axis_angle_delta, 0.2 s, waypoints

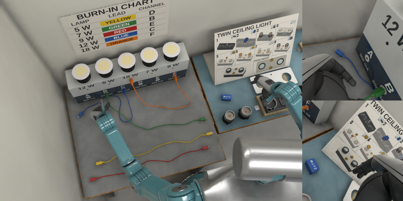R 443 -271 154, -8 0 -100, 100 0 -8, 96, tips 15 -12 123, 21 106 124, 4 106 125. L 605 439 78, 64 -46 -62, -10 -85 52, 18, tips 15 -24 124, 15 -70 125, 6 -44 70. Base. Camera 63 342 1445, 35 -9 -93, -27 -96 -1

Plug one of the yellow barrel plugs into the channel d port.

right position: 0.0 0.0 0.0
left position: -1.7 0.4 0.4; rotation: 0.64 0.36 -0.68 9.6; gripper: 1.9; thumb: 0.0 0.1 0.0; index: -0.1 0.0 0.0; middle: 0.0 0.0 0.2
base: 0.0 0.0 0.0
